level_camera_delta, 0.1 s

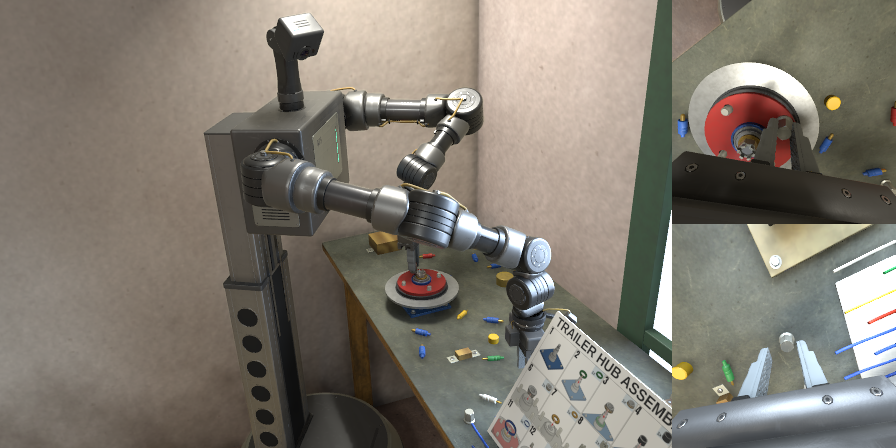R 343 919 1121, 0 100 0, 8 0 -100, 34. L 143 875 1553, 0 100 0, 44 0 90, 17. Base. Camera 971, -4 43 90, 100 9 0

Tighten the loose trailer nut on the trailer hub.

R499508496500499500500 L500500500500485500510 B500500500
